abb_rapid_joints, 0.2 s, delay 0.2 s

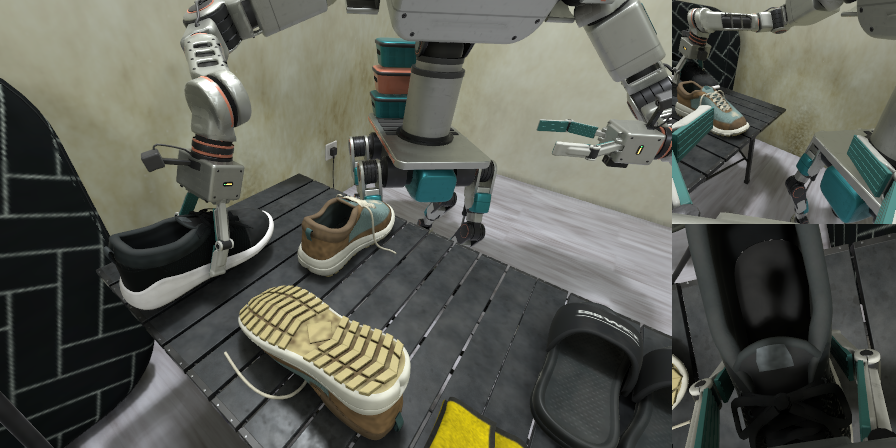R joints 51 68 -35 93 74 -84 89, 621 -621 561, 25 -24 -94, -71 -71 0, 97. L joints 54 40 -41 99 -76 92 -116, 469 84 722, -40 -91 -7, -92 40 -2, 144. Torso joints 103. Camera 1078 -437 952, -80 11 -59, 11 99 4
T_ROB_R: MoveAbsJ [51.1,67.6,-34.8,93.0,74.3,-84.2,89.5], vmax, fine, tool0;
T_ROB_R: g_MoveTo 97.1;
T_ROB_L: MoveAbsJ [53.5,40.3,-41.4,99.2,-76.2,91.6,-115.6], vmax, fine, tool0;
T_ROB_L: g_MoveTo 144.0;
Set_torso [103.2];

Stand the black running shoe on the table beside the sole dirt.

T_ROB_R: MoveAbsJ [49.7,64.8,-35.6,89.6,70.2,-80.5,87.8], vmax, fine, tool0;
T_ROB_R: g_MoveTo 87.5;
T_ROB_L: MoveAbsJ [53.5,40.3,-41.4,99.2,-76.2,91.6,-115.7], vmax, fine, tool0;
